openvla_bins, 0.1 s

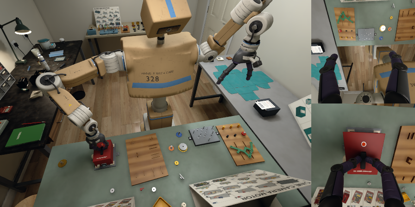R -313 262 853, 1 70 72, 98 -15 13, 7, tips 0 -12 145, 0 12 146. L 361 -110 680, 1 70 71, -98 15 -13, 126, tips 0 75 146, 0 -74 147. Base. Camera 888, -1 -70 -71

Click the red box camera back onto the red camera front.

128 128 128 128 128 128 0 128 128 128 128 128 128 128 128 128 128 128 128 255 128 128 128 128 128 128 128 128 128
